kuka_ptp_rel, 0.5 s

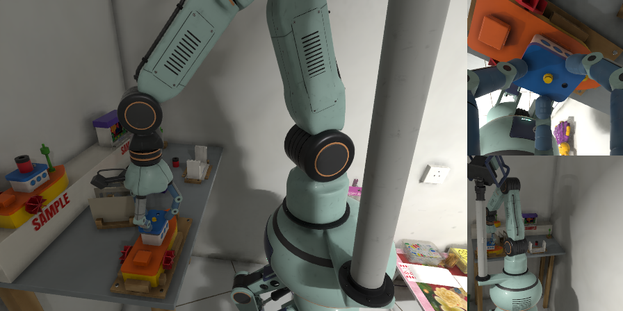R joints -20 6 128 -6 36 114, 321 121 112, 1 1 -100, 1 -100 -1, 46, tips 0 -28 145, 29 14 147, -29 14 146. Torso joints 221. Base. Camera 111 515 495, 8 -88 -46, -99 -11 5

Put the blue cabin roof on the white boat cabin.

PTP_REL {A1 0.05, A2 0.96, A3 0.30, A4 -0.16, A5 -1.26, A6 0.15}
GRIP(30.8)
SET_middle({middle_x -1.1, middle_y 0.3, middle_z 0.2})
